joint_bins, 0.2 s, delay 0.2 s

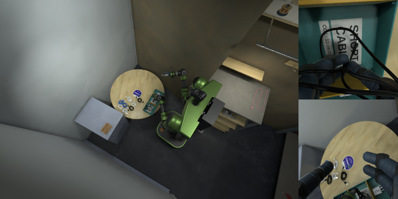R joints 40 -2 137 82 -90 96, 494 -302 433, 79 21 -57, -16 -84 -52, 46, tips 0 -32 146, 12 31 146, -12 31 147. L joints -47 6 81 -37 -51 -119, 471 -117 55, 15 -12 -98, 99 -4 16, 0, tips 0 6 144, 12 -8 146, -12 -8 147. Torso joints 462. Base. Camera 111 561 1984, 20 -30 -93, -81 -59 1

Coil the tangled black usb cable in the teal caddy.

128 128 128 128 128 128 92 128 128 128 128 128 128 128 128 128 128 129 127 129 127 127 0 128 129 128 128 127 128 128 128 128 128 128 128 128
